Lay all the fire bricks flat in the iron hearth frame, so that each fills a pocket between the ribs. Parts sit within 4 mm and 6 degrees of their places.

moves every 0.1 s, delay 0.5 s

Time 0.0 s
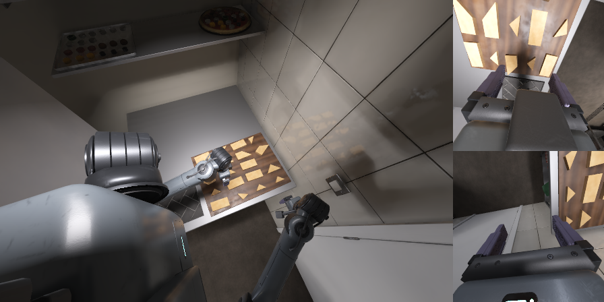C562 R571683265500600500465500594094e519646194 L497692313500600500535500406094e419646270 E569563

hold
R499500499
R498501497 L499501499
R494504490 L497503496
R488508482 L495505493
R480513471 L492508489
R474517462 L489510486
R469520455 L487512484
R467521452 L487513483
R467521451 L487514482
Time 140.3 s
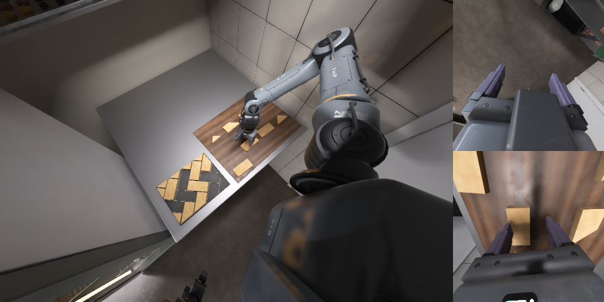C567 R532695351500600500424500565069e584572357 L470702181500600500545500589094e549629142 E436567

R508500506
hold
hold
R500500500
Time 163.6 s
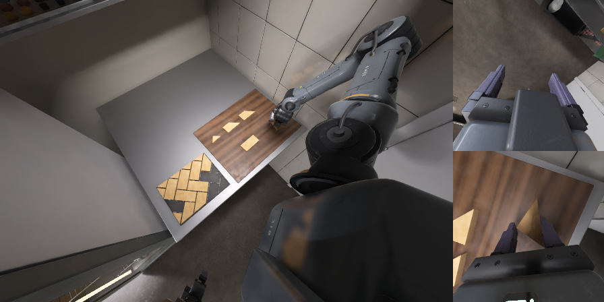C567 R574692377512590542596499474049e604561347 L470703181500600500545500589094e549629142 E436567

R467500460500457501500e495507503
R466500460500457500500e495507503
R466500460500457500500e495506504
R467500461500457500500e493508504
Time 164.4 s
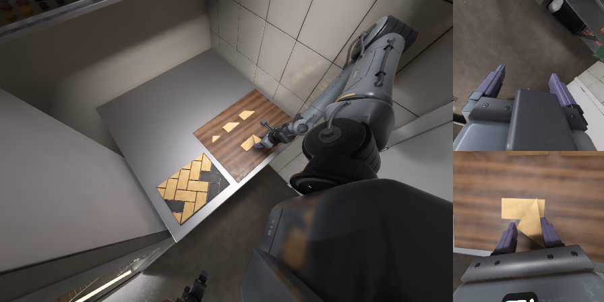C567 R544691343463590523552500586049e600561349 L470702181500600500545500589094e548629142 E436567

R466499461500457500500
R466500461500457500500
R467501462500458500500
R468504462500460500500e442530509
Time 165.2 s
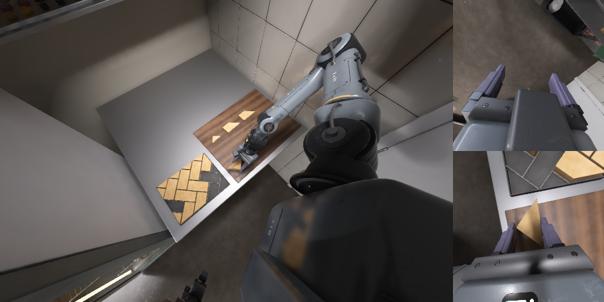C567 R514692309468590470431500572049e583576357 L470703181500600500545500589094e548629142 E436567

R495502494500494500500
R498501499500498500500
hold
hold
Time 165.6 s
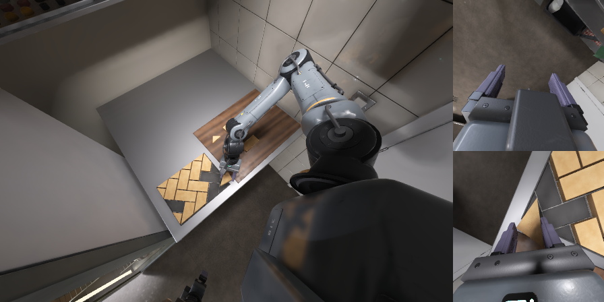C567 R501694294490590458403500524049e558588359 L469703181500600500545500589094e548629142 E436567

hold
hold
R501503500
R501507500
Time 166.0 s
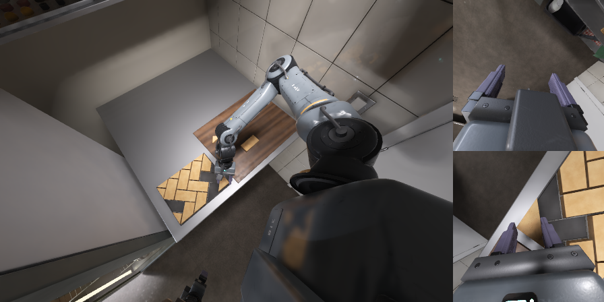C567 R498696290496590457401500510049e550591358 L470703181500600500545500589094e549629142 E436567

R500511500
R499512500
R500511500
R501509500
R500507500
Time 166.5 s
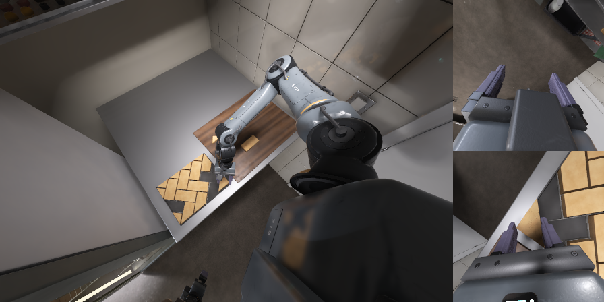C567 R498697290496590457401500511049e550592358 L470703181500600500545500589094e549629142 E436567

R499505500
hold
hold
hold
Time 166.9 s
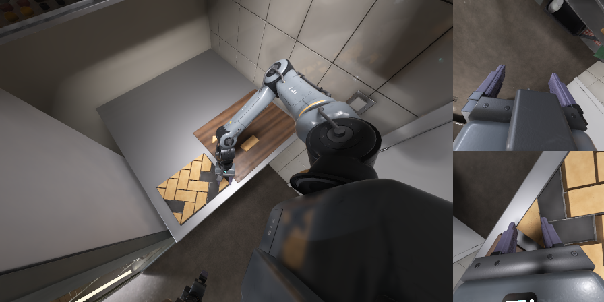C567 R498702290496590457401500511049e549594357 L470703181500600500545500589094e549629142 E436567

R501500500500500500519
hold
hold
R500500500
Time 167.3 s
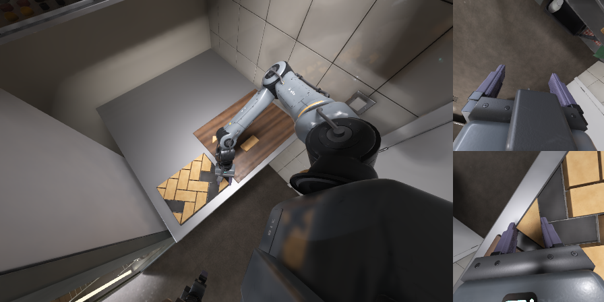C567 R498704290496590457401500511049e548595357 L470703181500600500545500589094e549629142 E436567

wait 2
R500499500
R500497500
R500492502
R502485504501501500500
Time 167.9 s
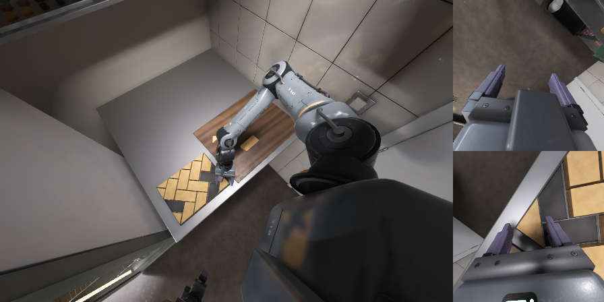C567 R498704290496590457401500511068e548595357 L470703181500600500545500589094e549629142 E436567

R506482510502504500500
R513484519504507500500
R521489532507511499500
R528494543509515498500
R533498551510517497500
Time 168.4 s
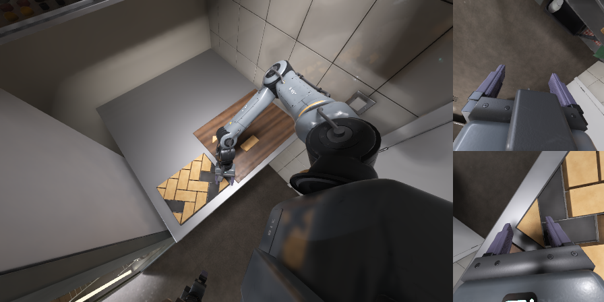C567 R498702290496590457401500511068e549594357 L470703181500600500545500589094e549629142 E436567

R535500554510518496500
R536501556511519495500
R536501556511519494500
R535501555510519494500
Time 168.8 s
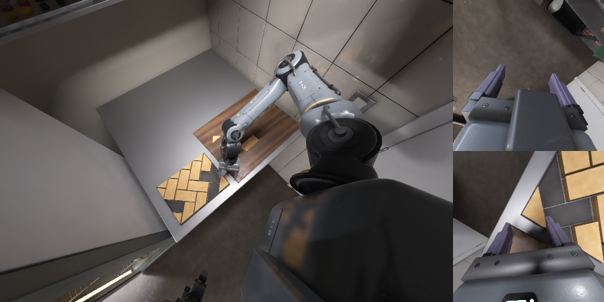C567 R504695299492593463402500521068e560587360 L470703181500600500545500589094e549629142 E436567

R534501553509518494500
R530501547508516494500
R524501536506513495500
R515500524504508496500
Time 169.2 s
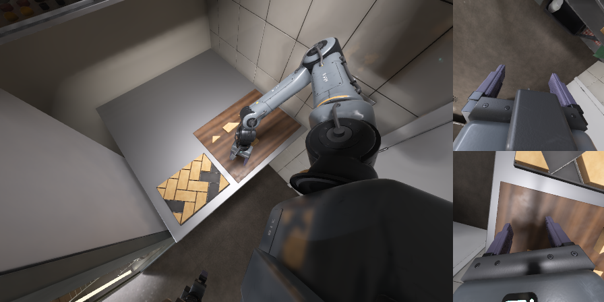C567 R519695322490598481412500547068e578578358 L470703181500600500545500589094e549629142 E436567

R508500513502504497500
R503500506501502499500
hold
hold
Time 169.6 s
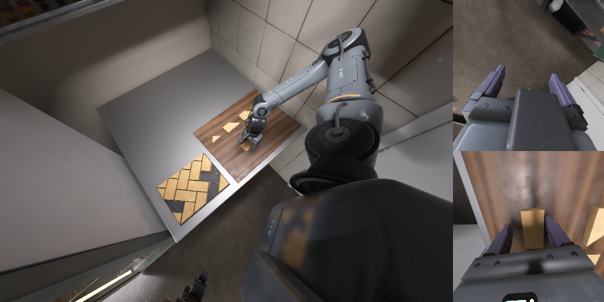C567 R534695345496600496428500569068e588571356 L470703181500600500545500589094e549629142 E436567

hold
hold
hold
R501507499
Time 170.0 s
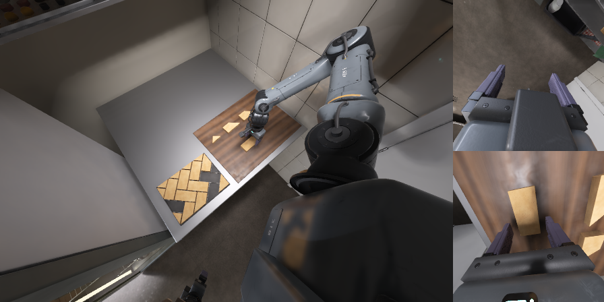C567 R539695352500600500434500575068e589570355 L470703181500600500545500589094e549629142 E436567

R502514499
R502516500
R500515501
R499509500
hold
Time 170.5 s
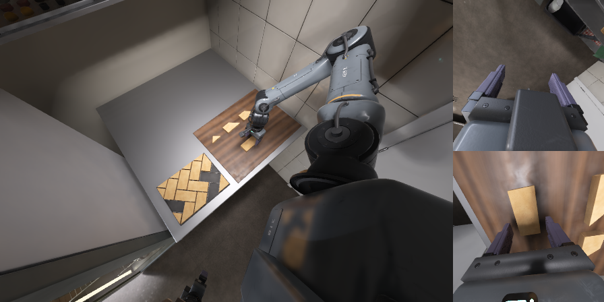C567 R539695352500600500434500575068e589570355 L470703181500600500545500589094e549629142 E436567

R501500500
hold
R500500500500500500474
hold
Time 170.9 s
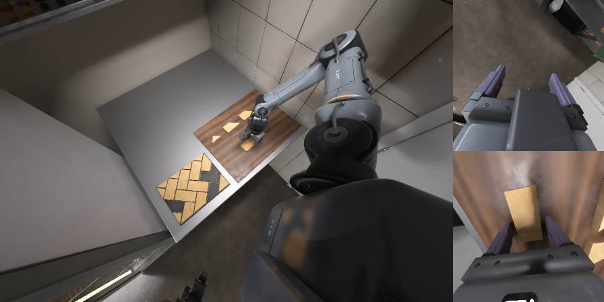C567 R539702352500600500434500575068e586573356 L470703181500600500545500589094e548629142 E436567

hold
hold
hold
hold
hold
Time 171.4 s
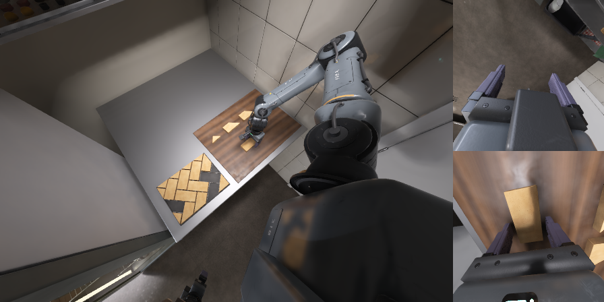C567 R539702352500600500434500575068e586573356 L470703181500600500545500589094e549629142 E436567

R500497500
R500494500
R498486499
R496480496500502500500
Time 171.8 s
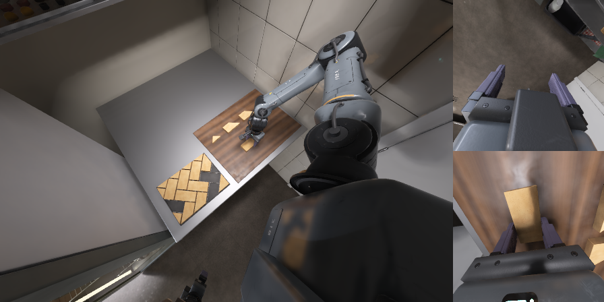C567 R539702352500600500434500575051e586573356 L470703181500600500545500589094e549629142 E436567

R488479490500505500500
R480483482500508500500
R470490473500512500500
R464496466500515500500e469515510
R459499462500517500500e458519510
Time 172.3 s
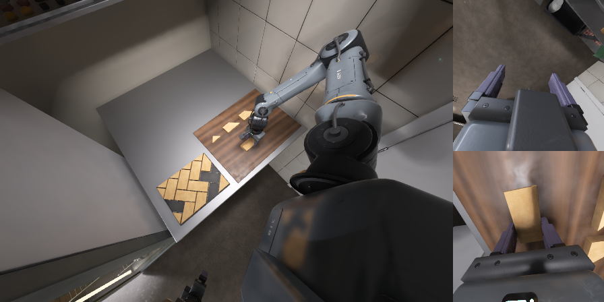C567 R539700351500600500434500575051e587572356 L470703181500600500545500589094e549629142 E436567

R456499461500518500500
R458500459499518500500
R457499459499518501500
R458500459500518500500
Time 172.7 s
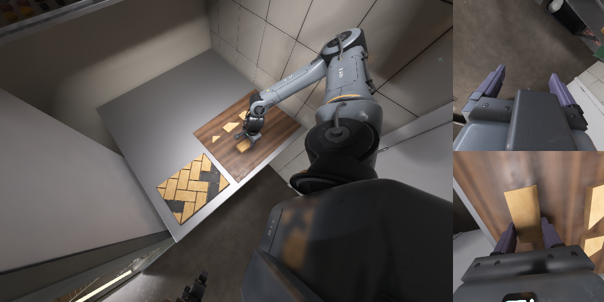C567 R533693346500600501441500581051e585573357 L470703181500600500545500589094e548629142 E436567

R458501460500518500500
R458504461500518500500
R462506464500517500500e448519483
R468507470500514501500e458515483
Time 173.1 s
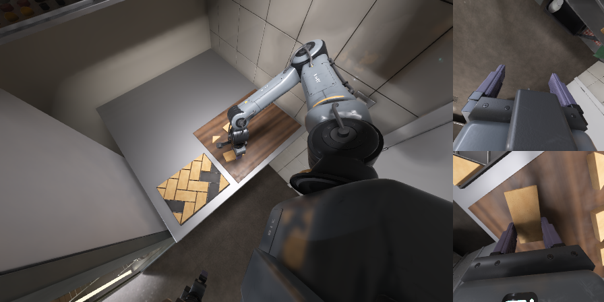C567 R512693327500600500467500594051e565582360 L470703181500600500545500589094e548629142 E436567

R477506478500510501500
R487504487499506500500
R493502494500503500500
hold
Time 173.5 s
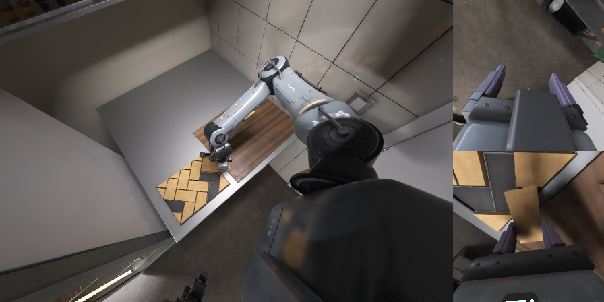C567 R494694309500600500494500600051e540593357 L470703181500600500545500589094e548629142 E436567

hold
hold
hold
hold
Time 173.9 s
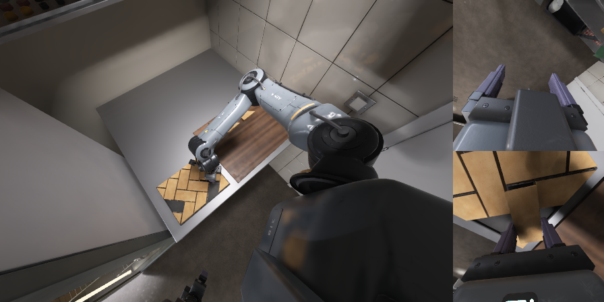C567 R483696299500600500510500600051e527598351 L470703181500600500545500589094e548629142 E436567

R500503500
R500507500
R500510500
R500511500
R500511500
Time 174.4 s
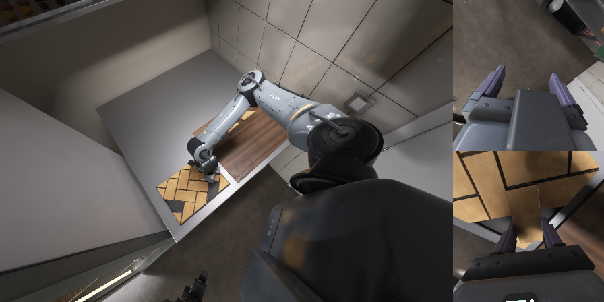C567 R482696299500600500510500599051e526598351 L470703181500600500545500589094e548629142 E436567

R500509500
R500507501
R499504500
hold
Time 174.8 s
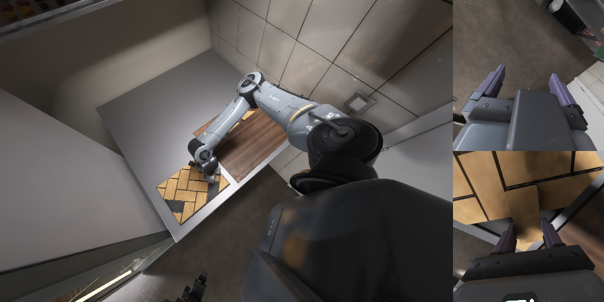C567 R482699299500600500510500599051e526600350 L470703181500600500545500589094e548629142 E436567

R500500500
hold
hold
R500500500500500500518
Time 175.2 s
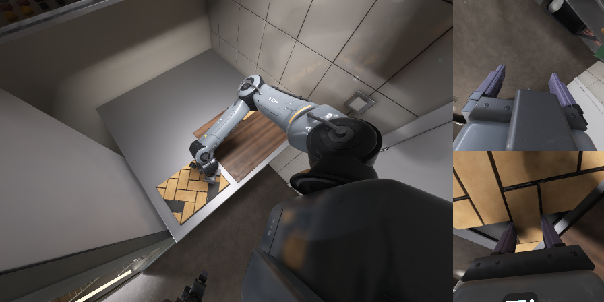C567 R482704299500600500510500599051e526602349 L470703181500600500545500589094e548629142 E436567

hold
hold
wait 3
R500499500
R500497500
